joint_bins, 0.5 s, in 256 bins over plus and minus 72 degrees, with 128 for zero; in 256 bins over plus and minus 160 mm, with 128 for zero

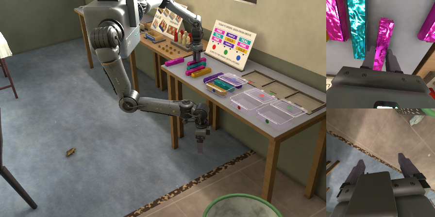R joints 8 -1 -6 79 10 -87 -4, 474 -210 752, 0 0 -100, 0 -100 0, 94. L joints 65 81 -105 72 -51 7 128, 322 663 840, 0 0 -100, -69 72 1, 31. Torso joints 498. Base. Camera 655 -1558 1857, -23 81 -54, 97 23 -6

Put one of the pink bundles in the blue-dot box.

128 128 128 128 128 128 128 255 136 136 135 137 114 123 127 77 128 128 128 128
